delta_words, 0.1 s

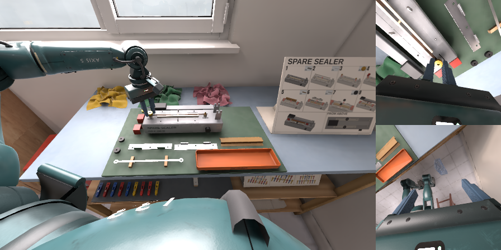R 419 132 106, -1 100 0, 95 1 -31, 110. L -152 340 416, 1 100 0, -79 1 -61, 19. Base. Head 18 45. Camera 437, 0 71 71, 100 0 0

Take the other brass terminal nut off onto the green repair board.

R right 0 L right 0 ccw 29 close 19 B500500500 E500500
